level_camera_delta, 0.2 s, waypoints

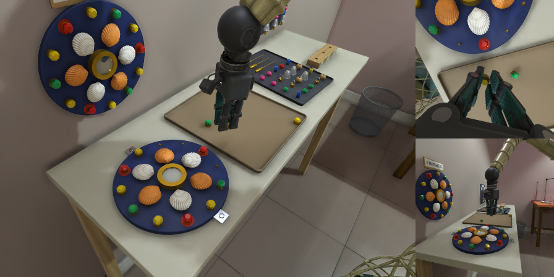R 75 437 533, 0 100 0, -34 0 94, 15. Base. Camera 523, 4 69 73, 100 -6 0

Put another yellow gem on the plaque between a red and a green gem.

R490505452500500500485 B500500500
